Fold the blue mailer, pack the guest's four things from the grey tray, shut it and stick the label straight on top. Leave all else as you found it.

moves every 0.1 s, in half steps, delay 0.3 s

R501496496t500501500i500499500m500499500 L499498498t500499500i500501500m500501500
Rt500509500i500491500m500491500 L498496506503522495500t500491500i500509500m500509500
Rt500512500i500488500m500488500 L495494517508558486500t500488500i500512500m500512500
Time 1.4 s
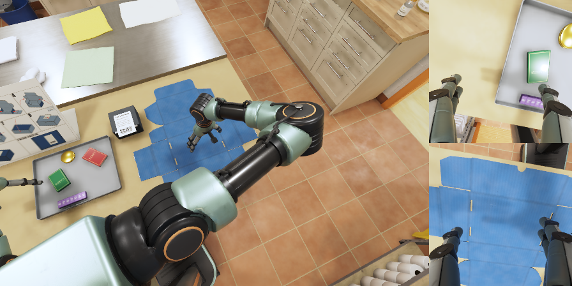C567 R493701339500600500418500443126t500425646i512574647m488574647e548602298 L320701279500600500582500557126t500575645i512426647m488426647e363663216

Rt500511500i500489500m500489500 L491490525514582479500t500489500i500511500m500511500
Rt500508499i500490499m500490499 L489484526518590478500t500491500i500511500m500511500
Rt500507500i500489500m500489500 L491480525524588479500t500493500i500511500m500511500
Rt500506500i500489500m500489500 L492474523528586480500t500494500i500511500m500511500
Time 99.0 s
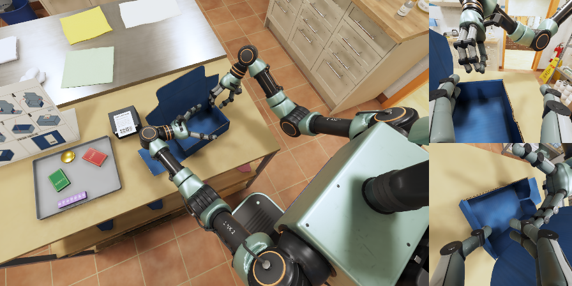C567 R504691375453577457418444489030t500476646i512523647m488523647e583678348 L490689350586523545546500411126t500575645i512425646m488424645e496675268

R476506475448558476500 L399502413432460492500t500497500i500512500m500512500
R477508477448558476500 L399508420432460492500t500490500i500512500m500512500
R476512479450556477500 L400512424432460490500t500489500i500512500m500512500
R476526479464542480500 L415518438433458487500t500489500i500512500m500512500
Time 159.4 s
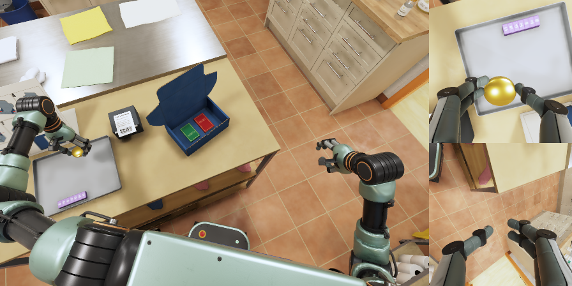C567 R598670312496587550484450585024t500479645i512520647m488520646e612670222 L370696319503597475401500488046t500533645i512473646m488465647e380627256

L638490493524482504500
L636494501530482496500
L635496515536480491500
L632498533536478489500
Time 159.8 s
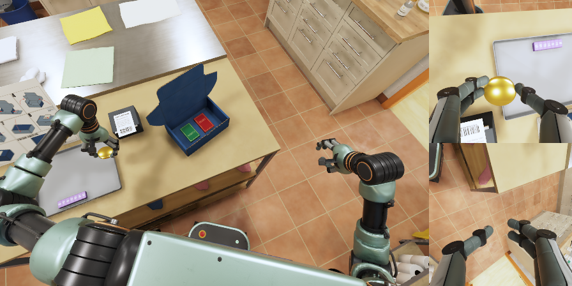C567 R598670312496587550484450585024t500479645i512520647m488520646e612670222 L400692317493597476403487478046t500533645i512473646m488465647e381631254

L617500549530480487500
L603500558522482485500
L591500563518484488500
L586502566516484496500
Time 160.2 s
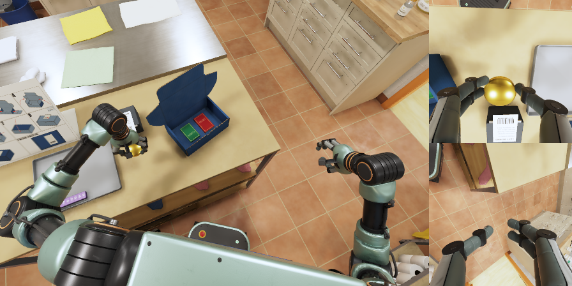C567 R598670312496587550484450585024t500479645i512520647m488520646e612670222 L428691321498600500408498462046t500533645i512473646m488465647e390647253

L587502569516484502500
L590502573517486507500
L590502575516486510500
L596502583508486510500
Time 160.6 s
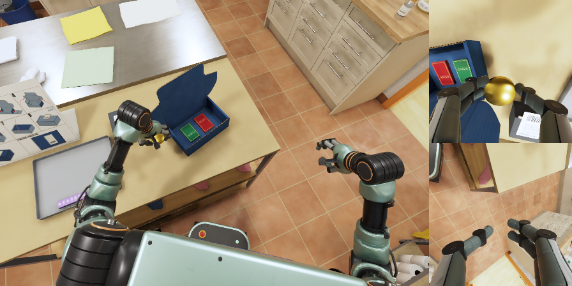C567 R598670312496587550484450585024t500479645i512520647m488520646e612670222 L448692335505599514413511451046t500533645i512473646m488465647e418669261

L599502586494486509500
L592504582486488507500
L584504574484490504500
L569514561485492502500
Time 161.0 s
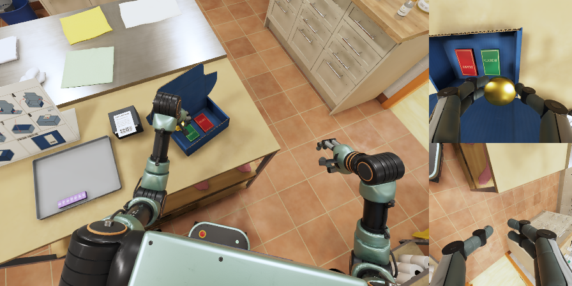C567 R598670312496587550484450585024t500479645i512520647m488520646e612670222 L468692351498597523419511443046t500533645i512473646m488465647e455674270

L550542546489494501500
L530574529496496501500
L512594511
L499592502501498498500
